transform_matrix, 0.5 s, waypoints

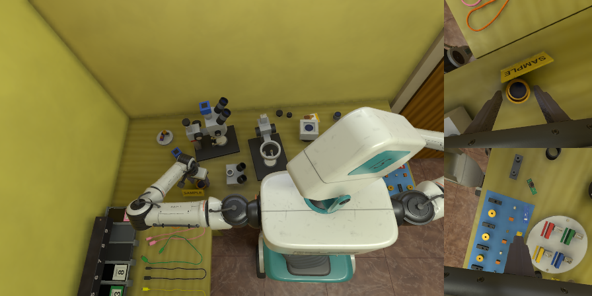R 339 -279 117, 0 1 -100, 99 16 0, 0. L 295 468 31, 0 0 -100, 26 97 0, 72. Base. Camera -135 156 1240, 45 15 -88, 2 -99 -16
right matrix: -0.162 0.987 -0.003 0.339 0.987 0.163 0.008 -0.279 0.008 -0.002 -1.000 0.117; gripper: 0.000
left matrix: -0.965 0.261 -0.003 0.295 0.261 0.965 -0.002 0.468 0.003 -0.003 -1.000 0.031; gripper: 0.072
base: 0.000 0.000 0.000

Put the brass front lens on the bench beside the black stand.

right matrix: -0.163 0.987 -0.003 0.339 0.987 0.163 0.008 -0.279 0.008 -0.002 -1.000 0.117
left matrix: -0.965 0.262 -0.002 0.295 0.262 0.965 -0.002 0.468 0.001 -0.003 -1.000 0.015; gripper: 0.032
